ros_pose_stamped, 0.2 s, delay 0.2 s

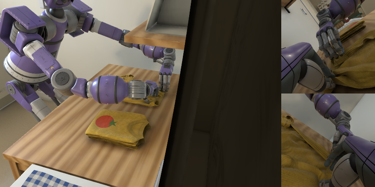R 620 -11 27, 2 43 -90, 4 90 43, 29, tips 15 25 124, 21 69 125, 4 69 125, -12 70 122. L 647 96 29, 9 -45 -89, -18 87 -46, 0, tips 15 -38 125, 22 -51 126, 2 -48 126, -13 -47 121. Base. Camera 940 -932 592, -32 81 -49, 92 39 3
right_pose: {position: {x: 0.6197, y: -0.0115, z: 0.0275}, orientation: {x: 0.019, y: 0.975, z: 0.223, w: 0.004}}
right_gripper: {position: 0.0290}
right_thumb: {thumb_x: 0.0146, thumb_y: 0.0254, thumb_z: 0.1244}
right_index: {index_x: 0.0208, index_y: 0.0695, index_z: 0.1251}
right_middle: {middle_x: 0.0038, middle_y: 0.0694, middle_z: 0.1252}
right_ring: {ring_x: -0.0125, ring_y: 0.0697, ring_z: 0.1217}
left_pose: {position: {x: 0.6473, y: 0.0965, z: 0.0286}, orientation: {x: -0.098, y: 0.967, z: -0.233, w: 0.024}}
left_gripper: {position: 0.0000}
left_thumb: {thumb_x: 0.0148, thumb_y: -0.0377, thumb_z: 0.1253}
left_index: {index_x: 0.0221, index_y: -0.0510, index_z: 0.1259}
left_middle: {middle_x: 0.0025, middle_y: -0.0485, middle_z: 0.1261}
left_ring: {ring_x: -0.0126, ring_y: -0.0467, ring_z: 0.1214}
base: {forward: 0.0000, left: 0.0000, turn_left: 0.000}

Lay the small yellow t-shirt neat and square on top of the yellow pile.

right_pose: {position: {x: 0.6229, y: -0.0164, z: 0.0259}, orientation: {x: 0.027, y: 0.974, z: 0.223, w: 0.006}}
right_gripper: {position: 0.0347}
right_thumb: {thumb_x: 0.0146, thumb_y: 0.0194, thumb_z: 0.1254}
right_index: {index_x: 0.0205, index_y: 0.0701, index_z: 0.1250}
right_middle: {middle_x: 0.0040, middle_y: 0.0701, middle_z: 0.1253}
right_ring: {ring_x: -0.0124, ring_y: 0.0697, ring_z: 0.1219}
left_pose: {position: {x: 0.6551, y: 0.0908, z: 0.0275}, orientation: {x: -0.110, y: 0.971, z: -0.209, w: 0.022}}
left_thumb: {thumb_x: 0.0204, thumb_y: -0.0787, thumb_z: 0.1028}
left_index: {index_x: 0.0177, index_y: -0.0258, index_z: 0.1131}
left_middle: {middle_x: 0.0052, middle_y: -0.0361, middle_z: 0.1186}
left_ring: {ring_x: -0.0125, ring_y: -0.0468, ring_z: 0.1211}
